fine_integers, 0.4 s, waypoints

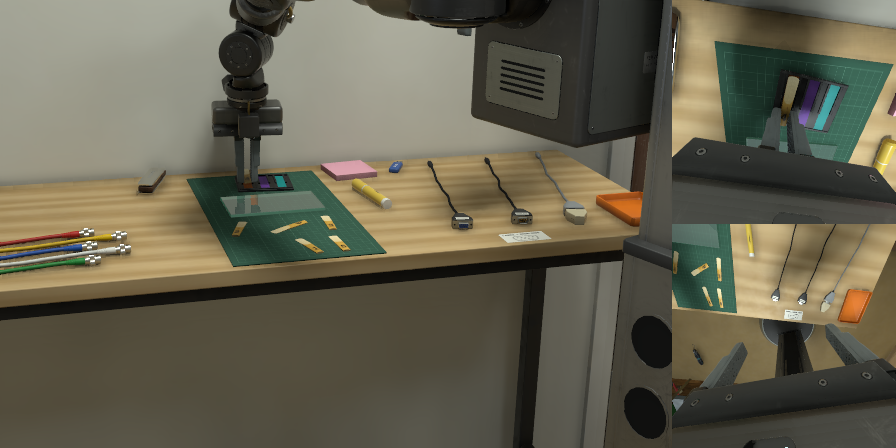R 315 -35 306, 0 0 -100, 0 -100 0, 110. L 675 163 26, 6 -3 -100, -44 -90 0, 11. Base. Camera -847 1078 555, 77 -55 -33, -58 -81 1
31494,-3520,30618,-31414,13,-3,11000,67454,16279,2555,30437,-7123,1000,1074,0,0,0

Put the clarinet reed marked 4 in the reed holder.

31487,-3477,30623,-31416,13,-6,11000,67374,16220,1970,30439,-7115,1005,849,25,0,0
